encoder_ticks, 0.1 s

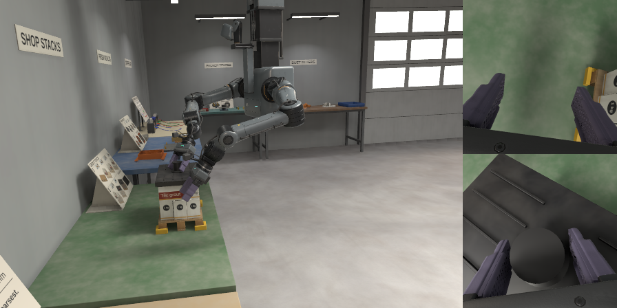R joints 79 -2 -98 75 -45 -35 -59, 571 184 260, 56 35 -75, 54 -84 1, 66. L joints 49 71 -64 85 -37 -11 -94, 601 489 226, 61 -7 -79, -11 -99 0, 80. Torso joints 509. Base. Camera 875 1823 688, -33 -92 -22, -94 34 -4
2947,2021,936,2900,1531,1649,1376,66,2608,2852,1325,3020,1622,1920,978,80,509,0,0,2048

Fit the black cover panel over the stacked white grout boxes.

2953,2022,944,2905,1519,1649,1381,66,2608,2851,1325,3019,1622,1920,978,94,509,0,0,2048
